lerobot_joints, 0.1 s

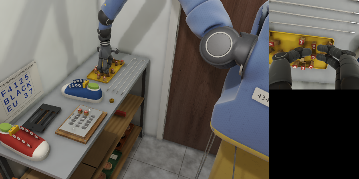R joints 33 132 -106 105 -21 20 52, -47 -925 868, 0 0 -100, 95 33 0, 13, tips 0 -19 159, 15 17 160, -15 17 160. Torso joints 688. Base. Camera 856 -39 1670, -64 -47 -60, -61 80 2
{"j1.pos": 32.8, "j2.pos": 132.2, "j3.pos": -106.1, "j4.pos": 105.4, "j5.pos": -21.4, "j6.pos": 20.0, "j7.pos": 51.8, "grip.pos": 9, "thumb_x.pos": 0.0, "thumb_y.pos": -18.6, "thumb_z.pos": 158.8, "index_x.pos": 15.2, "index_y.pos": 17.5, "index_z.pos": 160.0, "middle_x.pos": -15.2, "middle_y.pos": 17.2, "middle_z.pos": 159.6, "t1.pos": 688.3, "forward.pos": 0.0, "left.pos": 0.0, "turn_left.pos": 0.0}

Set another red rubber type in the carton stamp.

{"j1.pos": 33.2, "j2.pos": 131.4, "j3.pos": -106.8, "j4.pos": 105.1, "j5.pos": -21.0, "j6.pos": 19.6, "j7.pos": 51.4, "grip.pos": 9, "thumb_x.pos": 0.0, "thumb_y.pos": -18.3, "thumb_z.pos": 159.0, "index_x.pos": 15.2, "index_y.pos": 17.5, "index_z.pos": 159.8, "middle_x.pos": -15.2, "middle_y.pos": 16.8, "middle_z.pos": 159.5, "t1.pos": 688.3, "forward.pos": 0.0, "left.pos": 0.0, "turn_left.pos": 0.0}
